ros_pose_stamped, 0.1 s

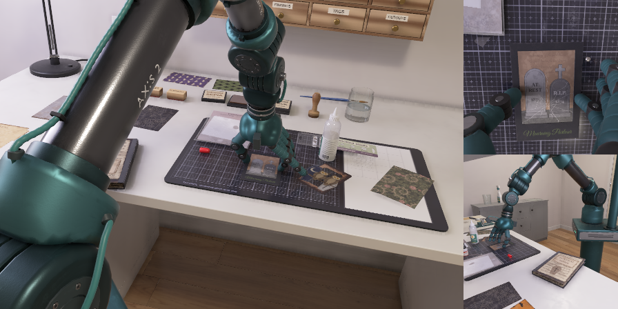R 583 374 25, 23 18 -96, 72 -69 4, 77, tips 0 -33 142, 35 74 147, 12 74 147, -12 51 147, -35 104 128. Camera 20 -313 536, 50 71 -49, 84 -54 6
pose: {position: {x: 0.5834, y: 0.3742, z: 0.0251}, orientation: {x: -0.908, y: -0.392, z: -0.142, w: 0.038}}
gripper: {position: 0.0770}
thumb: {thumb_x: 0.0000, thumb_y: -0.0330, thumb_z: 0.1421}
index: {index_x: 0.0345, index_y: 0.0736, index_z: 0.1467}
middle: {middle_x: 0.0115, middle_y: 0.0736, middle_z: 0.1467}
ring: {ring_x: -0.0115, ring_y: 0.0508, ring_z: 0.1471}
little: {little_x: -0.0345, little_y: 0.1036, little_z: 0.1281}

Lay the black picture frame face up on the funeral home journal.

pose: {position: {x: 0.5834, y: 0.3742, z: 0.0311}, orientation: {x: -0.908, y: -0.391, z: -0.142, w: 0.041}}
gripper: {position: 0.0618}
thumb: {thumb_x: 0.0000, thumb_y: -0.0220, thumb_z: 0.1441}
ring: {ring_x: -0.0115, ring_y: 0.0353, ring_z: 0.1472}
little: {little_x: -0.0345, little_y: 0.1030, little_z: 0.1288}
